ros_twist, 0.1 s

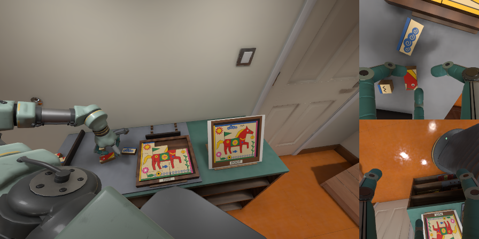R 266 -382 1098, 0 0 -100, 0 100 0, 142, tips 0 -82 147, 71 41 147, -71 41 147. L 245 527 847, 0 -1 -100, -10 -99 1, 47, tips 0 31 133, 28 -16 133, -27 -16 133. Base. Camera 94 44 1417, 63 39 -67, 52 -85 0

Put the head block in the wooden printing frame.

right_twist: {linear: {x: 0.000, y: 0.000, z: 0.000}, angular: {x: 0.00, y: 0.00, z: 0.00}}
right_gripper: {position: 0.142}
right_thumb: {thumb_x: 0.000, thumb_y: 0.000, thumb_z: 0.000}
right_index: {index_x: 0.000, index_y: 0.000, index_z: 0.000}
right_middle: {middle_x: 0.000, middle_y: 0.000, middle_z: 0.000}
left_twist: {linear: {x: -0.082, y: 0.120, z: 0.004}, angular: {x: 0.00, y: 0.00, z: 0.11}}
left_gripper: {position: 0.047}
left_thumb: {thumb_x: 0.000, thumb_y: 0.000, thumb_z: 0.000}
left_index: {index_x: 0.000, index_y: 0.000, index_z: 0.000}
left_middle: {middle_x: 0.000, middle_y: 0.000, middle_z: 0.000}
cmd_vel: {linear: {x: 0.000, y: 0.000}, angular: {z: 0.00}}
